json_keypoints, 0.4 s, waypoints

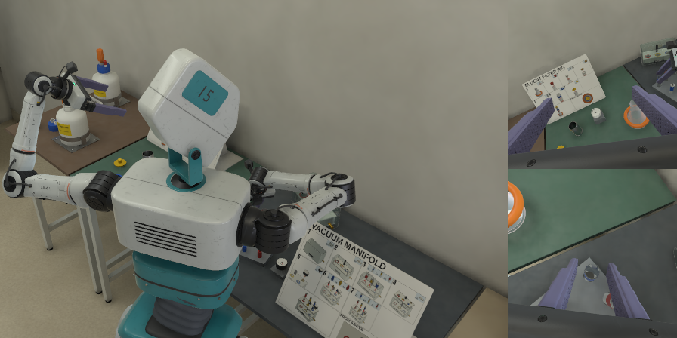R 535 -19 86, 43 27 -86, 54 -84 0, 48. L 410 414 506, 74 -43 -51, -59 -78 -20, 128. Base. Camera -985 -523 1416, 77 25 -59, 32 -95 2
{"right": {"points": [483.1, -52.1, 189.3, 516.2, 9.3, 85.9, 553.2, -47.6, 86.3]}, "left": {"points": [320.9, 465.8, 567.3, 366.6, 356.1, 491.5, 453.8, 472.1, 520.7]}, "base": [0.0, 0.0, 0.000]}

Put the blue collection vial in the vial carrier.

{"right": {"points": [482.8, -52.0, 190.3, 523.9, -2.7, 87.0, 545.1, -35.3, 87.2]}}
